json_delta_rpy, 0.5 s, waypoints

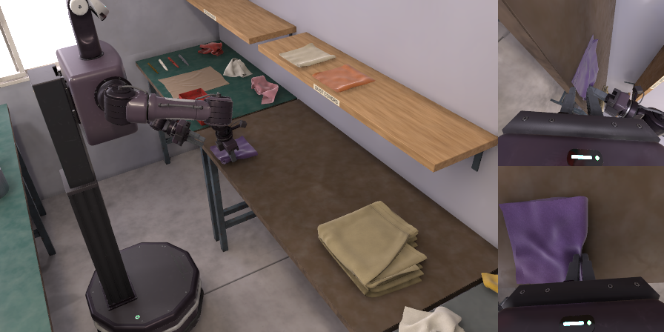R 496 -49 18, 21 5 -98, 0 -100 -5, 5. L 419 108 40, 67 -62 -41, 30 -27 91, 20. Base. Camera -120 -1565 1176, 33 73 -59, 89 -46 -7

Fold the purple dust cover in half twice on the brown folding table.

{"right": {"position": {"x": -2.7, "y": -17.0, "z": 0.8}, "rotation": {"roll": -0.1, "pitch": 0.0, "yaw": 0.0}, "grip": 0.06}, "left": {"position": {"x": 0.1, "y": 0.0, "z": 0.0}}, "base": {"forward": 0.3, "left": 0.2, "turn_left": 0.0}}
